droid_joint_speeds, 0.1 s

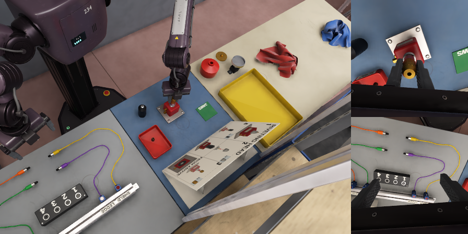R joints 17 137 -5 124 -73 46 122, 328 -393 300, 0 0 -100, 0 100 0, 110. L joints 111 22 -119 92 -69 19 115, 512 103 113, 0 0 -100, 68 73 0, 23. Torso joints 749. Base. Camera 744 -398 1061, -16 41 -90, 79 60 13

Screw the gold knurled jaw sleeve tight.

[0.00, 0.00, 0.00, 0.00, 0.00, 0.00, 0.00, 0.00, 0.16, -0.07, -0.24, 0.05, 0.22, 0.13, -2.08, 1.00, 0.000, 0.000, 0.000, 0.00]
